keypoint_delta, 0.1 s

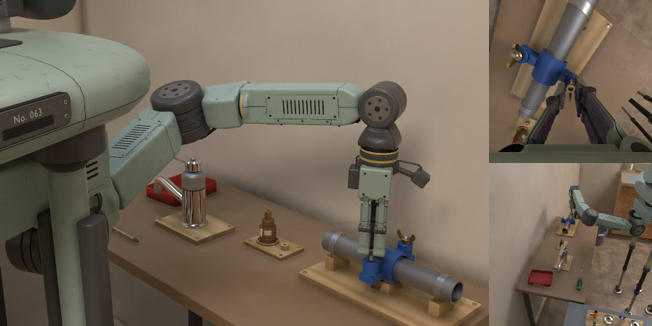R 225 513 1092, 0 100 -1, -28 -1 -96, 15. Base. Camera 1413, 0 32 95, 100 0 0

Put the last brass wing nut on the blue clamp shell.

R500503500500500491500500509 B500500500
